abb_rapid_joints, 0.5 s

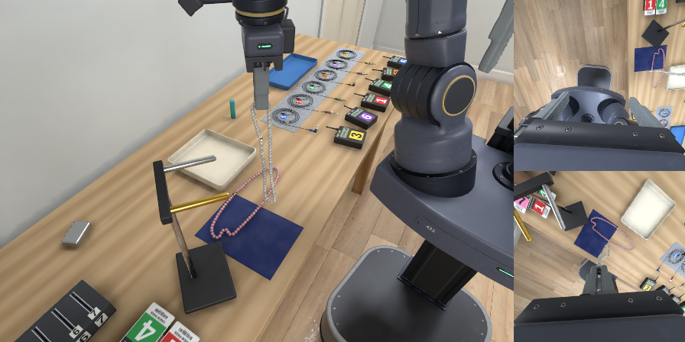R joints 25 -3 12 98 -19 80 30, 350 -367 331, 0 0 -100, -65 -76 -1, 6. L joints -68 24 -18 71 -6 102 51, 305 -50 461, 0 0 -100, 0 -100 0, 110. Torso joints 536. Camera 657 -71 592, -50 -51 -70, -70 72 -2
T_ROB_R: MoveAbsJ [24.6,-2.7,11.6,98.0,-19.0,80.3,30.2], vmax, fine, tool0;
T_ROB_R: g_MoveTo 6.4;
T_ROB_L: MoveAbsJ [-68.3,23.9,-17.6,70.9,-5.5,101.9,50.8], vmax, fine, tool0;
T_ROB_L: g_MoveTo 110.0;
Set_torso [535.7];

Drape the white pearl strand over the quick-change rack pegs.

T_ROB_R: MoveAbsJ [24.0,9.0,11.2,85.0,-21.4,81.6,39.8], vmax, fine, tool0;
T_ROB_R: g_MoveTo 0.1;
